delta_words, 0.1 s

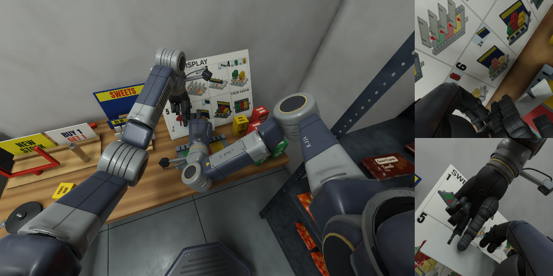R -40 493 445, 1 64 77, 1 -77 64, 65, tips 15 7 125, 24 87 126, 6 86 125, -10 41 66, -21 40 59. L -84 485 458, 2 85 -53, 1 -53 -85, 0, tips 16 -39 124, 23 -54 126, 6 -53 125, -10 -43 56, -22 -42 51. Base. Camera 615, 0 79 62, 100 0 0

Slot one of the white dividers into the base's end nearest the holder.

R right 7 up 19 near 18 tipaway 1 ccw 1 close 1t499499500m500500500l500499500 L right 0t502489496i499505498m500504498r500500500l501501501 B500500500
